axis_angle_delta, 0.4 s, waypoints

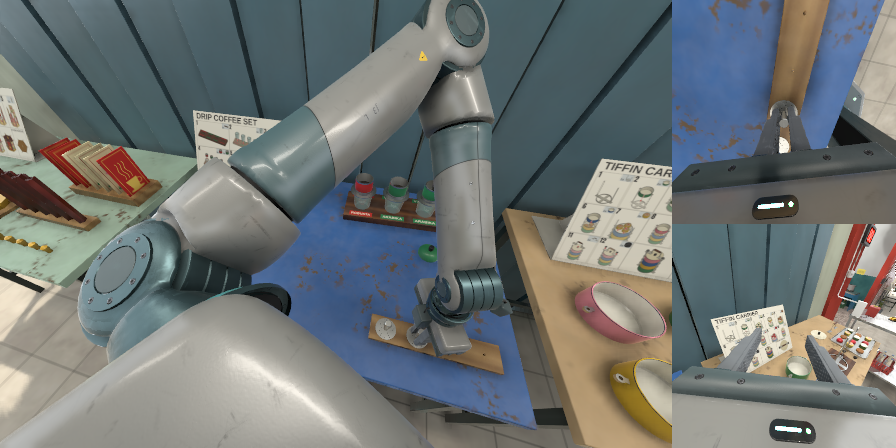R 635 -293 404, 93 -28 -24, -29 -96 0, 80. L 353 19 26, 0 0 -100, -66 -76 0, 15. Base. Head 44 49. Camera 111 53 598, 47 46 -75, 70 -72 0

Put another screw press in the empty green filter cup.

right position: 0.0 0.0 0.0
left position: 0.1 0.1 1.6; rotation: -0.08 0.16 0.98 0.3; gripper: 0.0
base: 0.0 0.0 0.0
